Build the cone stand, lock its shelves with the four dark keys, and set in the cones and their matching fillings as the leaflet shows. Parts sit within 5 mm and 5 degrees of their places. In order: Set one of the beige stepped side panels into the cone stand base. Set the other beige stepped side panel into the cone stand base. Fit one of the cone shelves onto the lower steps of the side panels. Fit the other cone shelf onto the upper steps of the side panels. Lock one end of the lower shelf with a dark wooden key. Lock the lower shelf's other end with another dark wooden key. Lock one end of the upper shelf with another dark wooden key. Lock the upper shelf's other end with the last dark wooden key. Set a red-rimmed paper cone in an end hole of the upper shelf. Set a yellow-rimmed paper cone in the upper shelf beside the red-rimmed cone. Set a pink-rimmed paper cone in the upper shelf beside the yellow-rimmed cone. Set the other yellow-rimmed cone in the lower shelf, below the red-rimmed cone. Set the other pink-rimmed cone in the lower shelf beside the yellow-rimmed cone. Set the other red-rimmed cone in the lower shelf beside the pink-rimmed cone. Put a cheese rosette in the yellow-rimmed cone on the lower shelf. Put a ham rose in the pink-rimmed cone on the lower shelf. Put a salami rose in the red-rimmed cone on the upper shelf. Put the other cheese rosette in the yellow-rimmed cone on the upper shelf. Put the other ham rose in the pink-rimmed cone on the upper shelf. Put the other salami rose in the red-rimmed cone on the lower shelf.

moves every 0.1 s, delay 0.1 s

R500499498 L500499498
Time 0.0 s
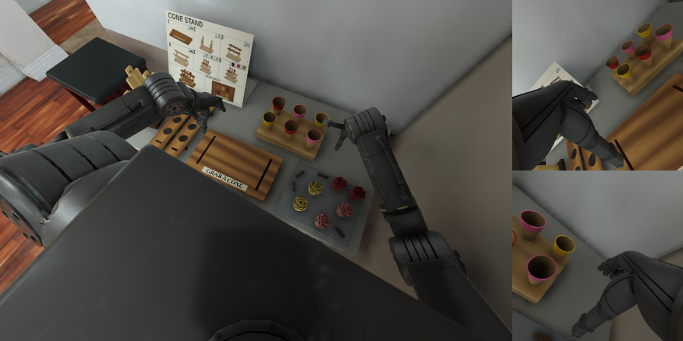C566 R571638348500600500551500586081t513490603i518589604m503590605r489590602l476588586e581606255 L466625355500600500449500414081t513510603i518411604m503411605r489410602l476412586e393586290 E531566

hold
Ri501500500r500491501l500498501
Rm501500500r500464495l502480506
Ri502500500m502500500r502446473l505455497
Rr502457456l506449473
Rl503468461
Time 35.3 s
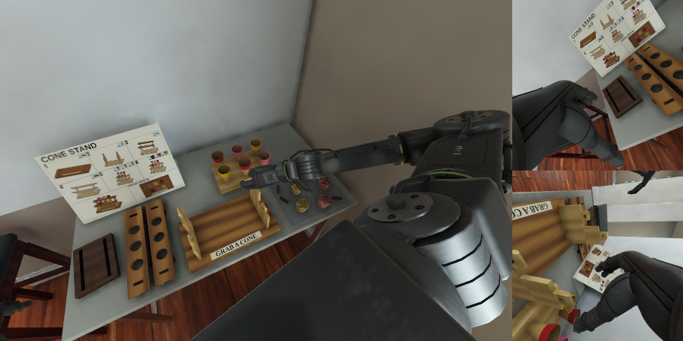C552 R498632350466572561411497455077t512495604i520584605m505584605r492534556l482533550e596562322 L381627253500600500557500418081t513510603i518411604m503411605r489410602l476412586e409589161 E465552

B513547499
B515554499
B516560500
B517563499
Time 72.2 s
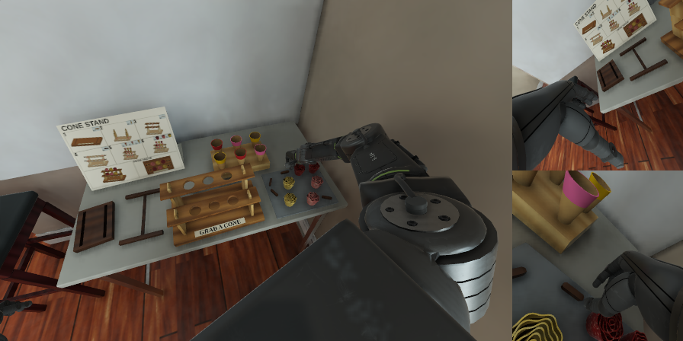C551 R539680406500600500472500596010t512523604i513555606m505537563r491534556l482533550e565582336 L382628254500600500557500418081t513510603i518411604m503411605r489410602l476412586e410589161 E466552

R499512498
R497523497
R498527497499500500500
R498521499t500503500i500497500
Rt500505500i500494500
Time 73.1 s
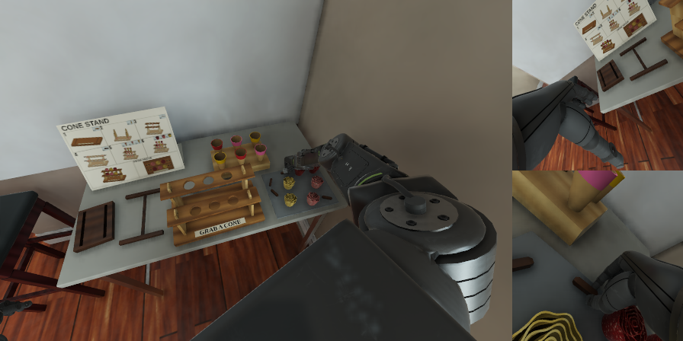C551 R538689406500600500472500596002t513529605i513549606m505537563r491534556l482533550e554589336 L382628254500600500557500418081t513510603i518411604m503411605r489410602l476412586e410589161 E466552

Rt501504499i501495498m500500499l500500499
R501497498t501508497i501491496m500500497r500500498l500500498
R501491498t501512495i502487494l501500498
R501479499i502488495m500500497r500500497l501500498
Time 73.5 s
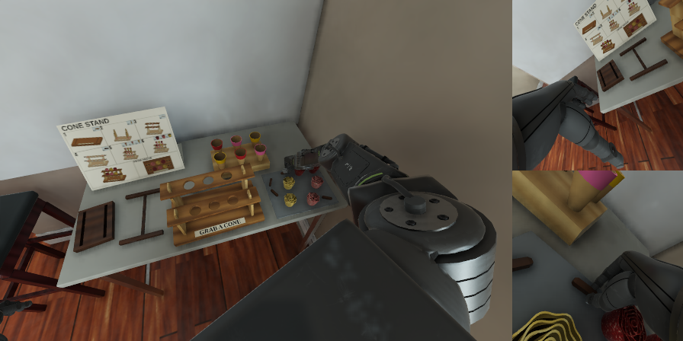C551 R538689405501600500472500596000t513529605i513547606m505537561r491534555l482533549e556588336 L382628254500600500557500418081t513510603i518411604m503411605r489410602l476412586e410589161 E466552

R501470499t501513495i502487495m500500497l501500498
R500474499i502488496r500500498
Rt502513496m500500497r500500498l500500498
R499495498
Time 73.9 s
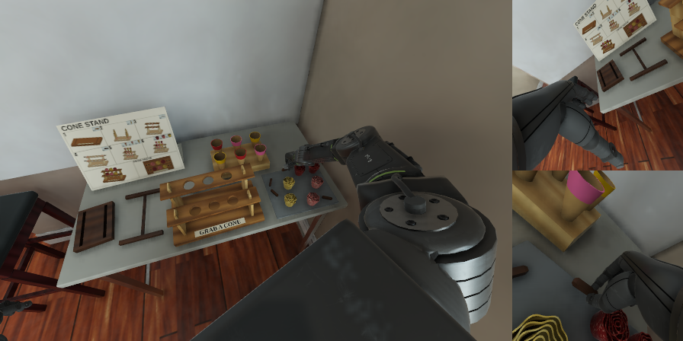C551 R538681405501600500472500596000t512530604i513547606m505537558r491534552l482533547e564582336 L382628254500600500557500418081t513510603i518411604m503411605r489410602l476412586e410589161 E466552

R499498499i502487495m500500497r500500498l500500498
hold
R500497498m500500498r500501498l500501498
R499487494
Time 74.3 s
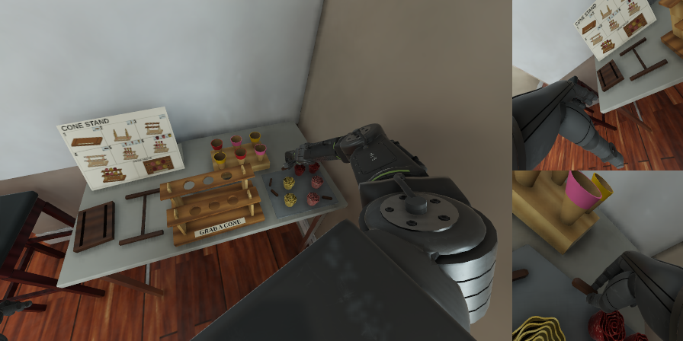C551 R538680405501600500472500596000t512530604i513547606m505537554r492534550l482534545e565582336 L382628254500600500557500418081t513510603i518411604m503411605r489410602l476412586e410589160 E466552

R495475489m500501498r500501498
R487466479e532476496
R478463468500499500500
R471466459
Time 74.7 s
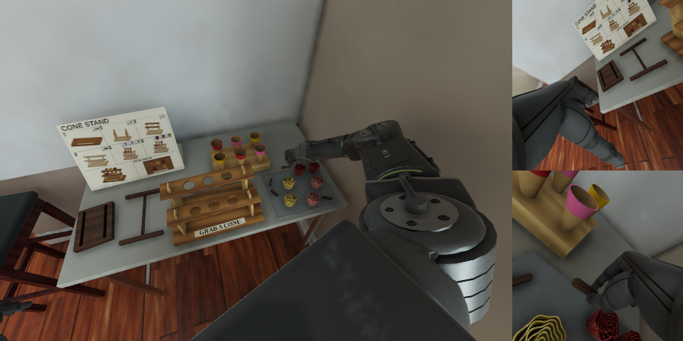C551 R535672401501600500472500596000t512530604i513547606m505538553r492535548l482534544e575575335 L382628254500600500557500418081t513510603i518411604m503411605r489410602l476412586e410589160 E466552

R467471453
R465477450
R464482448500499501500
R464485447
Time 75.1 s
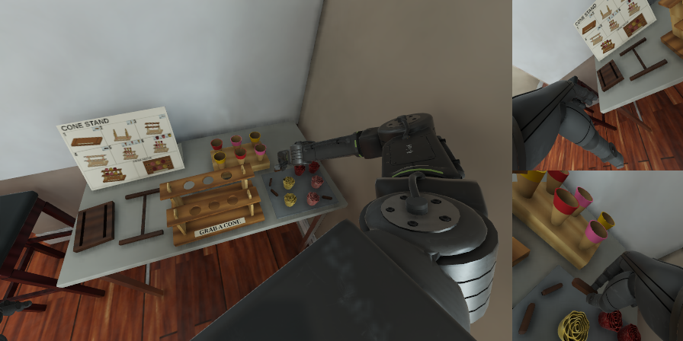C551 R522662384501600500471500596000t512530604i513547606m505538553r492535548l482534544e582571332 L382628254500600500557500418081t513510603i518411604m503411605r489410602l476412586e410589161 E466552

R464487448
R466490450e493504503
R468492454
R472498460499499500500
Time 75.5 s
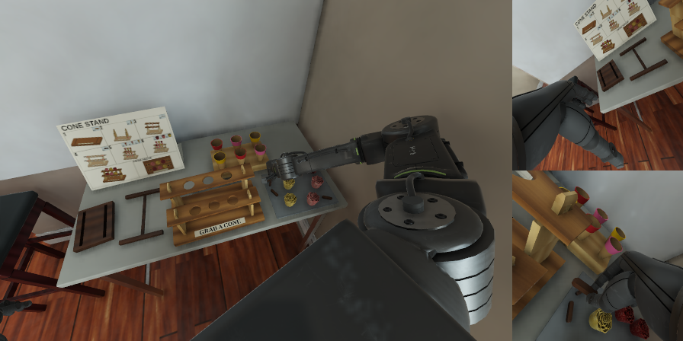C551 R512658368500600501470499596000t512530604i513547606m505538553r492535548l482534544e580573333 L382628254500600500557500418081t513510603i518411604m503411605r489410602l476412586e410589161 E466552

R478502467
R486504479
R494502489
hold
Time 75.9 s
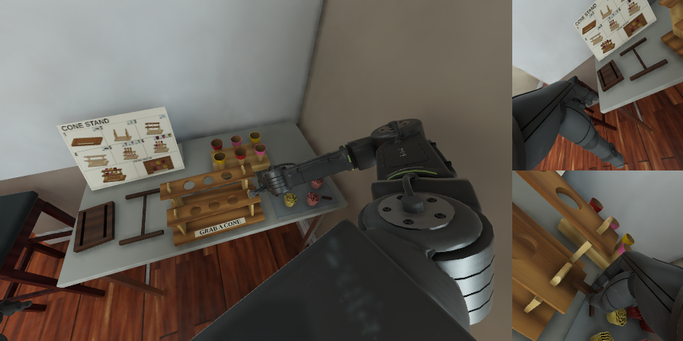C551 R504659358500600500470500595000t512530604i513547606m505538553r492535548l482534544e577576333 L382628254500600500557500418081t513510603i518411604m503411605r489410602l476412586e410589161 E466552

hold
hold
R499501499502502503500
R497502498504505505500
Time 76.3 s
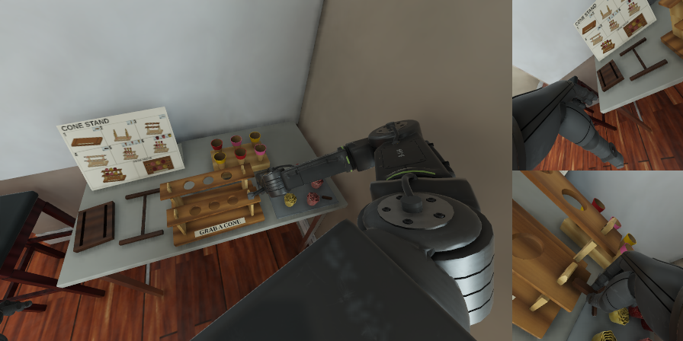C551 R504659358500600500470500595000t512530604i513547606m505538553r492535548l482534544e577576333 L382628254500600500557500418081t513510603i518411604m503411605r489410602l476412586e410589161 E466552

R497502497504505505500
R498501497
R494500497
R490499496t503513496r500501499l500501499
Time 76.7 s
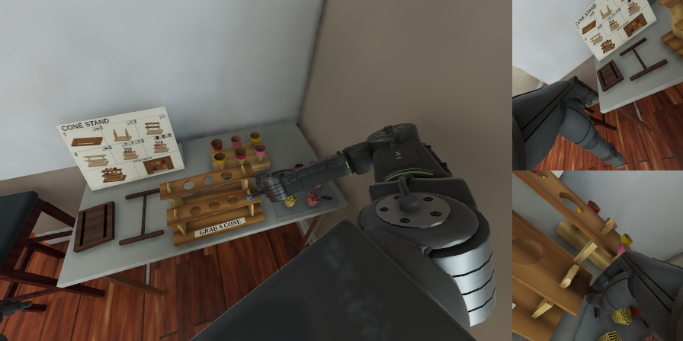C551 R503660357496600504474495597000t512530604i513547606m505538553r492535548l482534544e577578333 L382628254500600500557500418081t513510603i518411604m503411605r489410602l476412586e410589161 E466552

R491499496
R495499498
hold
hold
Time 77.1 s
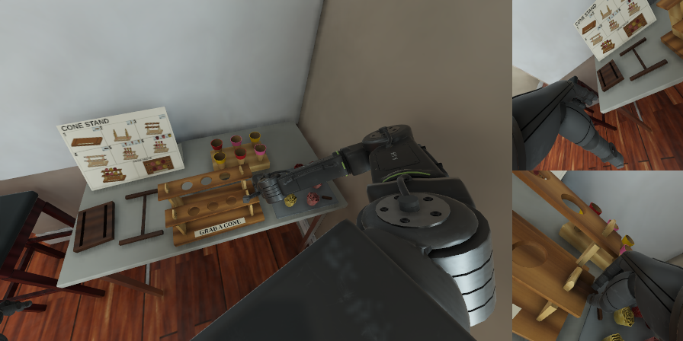C551 R500659357496600504475495597000t511530604i513547606m505538553r492535547l481535543e575579333 L382628254500600500557500418081t513510603i518411604m503411605r489410602l476412586e409589161 E466552

Rt506513496r500501500
R500500499
R506500501
R512500503
R512499503
hold
